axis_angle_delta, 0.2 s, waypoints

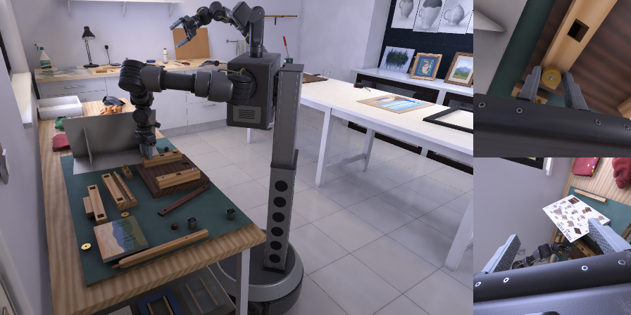R 550 -283 591, 60 62 -50, -1 -63 -78, 110. L 522 185 91, 0 0 -100, -86 50 0, 35. Base. Camera -204 1394 736, 21 -88 -43, -97 -24 1

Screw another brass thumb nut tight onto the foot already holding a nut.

right position: 0.0 0.1 0.0
left position: 0.0 0.0 0.0; rotation: 0.00 0.00 1.00 30.0
base: 0.0 0.0 0.0
